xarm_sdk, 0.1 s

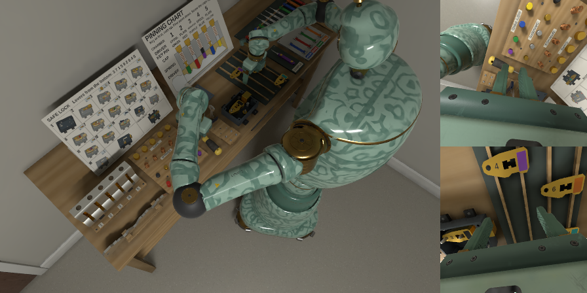R 437 -140 928, 1 0 -100, 0 -100 0, 83. L 380 304 1048, 0 0 -100, 99 16 0, 20. Base. Camera 28 653 1950, 25 -37 -89, -78 -63 4
right.set_servo_cartesian([437.5, -140.1, 927.7, -179.9, -0.5, -0.2])
right.set_gripper_position(640)
left.set_servo_cartesian([380.2, 304.1, 1047.5, 179.7, -0.1, 99.3])
left.set_gripper_position(154)
base.move(0.0, 0.0, 0.0)

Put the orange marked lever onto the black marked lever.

right.set_servo_cartesian([448.5, -188.4, 927.5, -179.8, -0.1, -0.7])
